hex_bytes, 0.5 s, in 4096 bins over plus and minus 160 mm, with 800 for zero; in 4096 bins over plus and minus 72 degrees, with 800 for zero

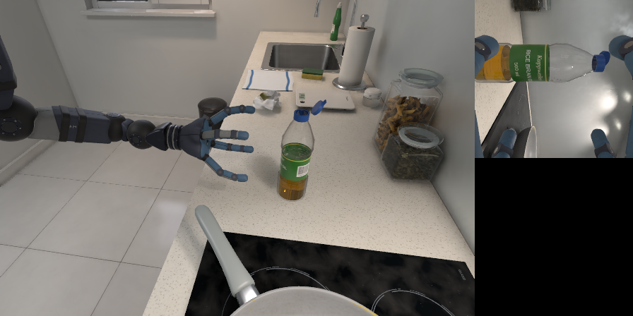R 15 352 525, 99 1 -16, -11 -71 -70, 140, tips 0 -78 147, 78 0 146, 0 78 147, -79 0 146. Base. Camera 488, -1 60 80, 100 1 0

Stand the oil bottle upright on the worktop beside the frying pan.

8168157D1800800800108800800800800800800800800800800800800800800800
